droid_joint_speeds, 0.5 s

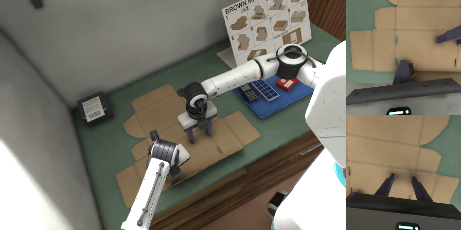R joints 94 4 -95 71 -85 87 -97, 496 24 15, 0 0 -100, -28 -96 0, 62. L joints 94 52 -93 113 85 -82 54, 460 205 26, 17 -5 -98, -13 -99 3, 0. Torso joints 294. Base. Camera 146 326 833, 50 -30 -81, -67 -72 -15

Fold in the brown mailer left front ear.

[-0.02, 0.00, -0.01, 0.00, -0.01, -0.01, 0.00, 0.51, 0.01, 0.00, -0.05, 0.10, -0.05, 0.03, -0.18, 1.00, 0.010, 0.000, 0.000, 0.000]
